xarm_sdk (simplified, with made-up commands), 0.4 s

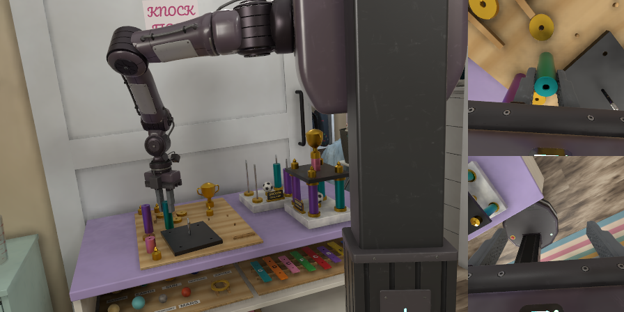R 407 -176 336, 0 0 -100, 0 -100 0, 110. L 334 566 77, 0 0 -100, -36 -93 0, 27. Base. Camera -740 181 459, 97 14 -21, 12 -99 -9
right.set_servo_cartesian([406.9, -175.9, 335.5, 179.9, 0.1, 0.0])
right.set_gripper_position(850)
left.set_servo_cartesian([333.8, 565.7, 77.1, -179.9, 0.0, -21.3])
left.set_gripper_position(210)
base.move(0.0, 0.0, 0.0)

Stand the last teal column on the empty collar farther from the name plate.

right.set_servo_cartesian([406.9, -175.9, 335.4, 180.0, 0.2, 0.0])
left.set_servo_cartesian([337.3, 562.4, 106.8, -179.8, 0.0, -21.3])
left.set_gripper_position(151)
